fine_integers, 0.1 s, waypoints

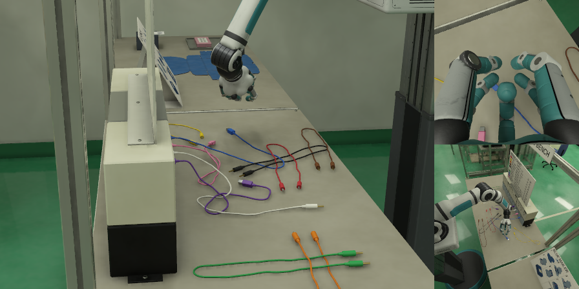R 543 33 132, -31 -69 -66, -32 72 -61, 28, tips 0 -25 147, 23 -8 147, 12 16 146, 13 -17 93, -19 -6 147. Base. Camera 871 2024 716, -12 -93 -35, -99 12 0
54256,3273,13220,2633,-25213,10007,2830,0,-2476,14688,2287,-768,14665,1199,1649,14646,1268,-1711,9348,-1946,-643,14666,0,0,0

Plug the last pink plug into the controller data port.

54157,3146,13282,2653,-25217,10011,2815,0,-2464,14684,2278,-769,14669,1230,1728,14626,1250,-1734,9368,-2024,-610,14640,329,331,0
